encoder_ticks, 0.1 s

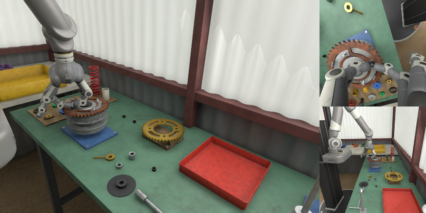R joints -37 10 -10 137 -7 39 -146, 376 163 882, 0 0 -100, -94 33 0, 7, tips 0 -18 159, 30 106 171, 0 13 160, -30 103 172. Torso joints 705. Base. Camera 140 -581 1243, 61 66 -44, 75 -66 5
1625,2162,1932,3603,1966,2490,388,7,0,-18,159,30,106,171,0,13,160,-30,103,172,705,0,0,2048

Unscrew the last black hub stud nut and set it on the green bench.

1611,2164,1917,3603,1972,2488,503,14,0,-21,159,30,107,170,0,16,160,-30,104,171,705,0,0,2048
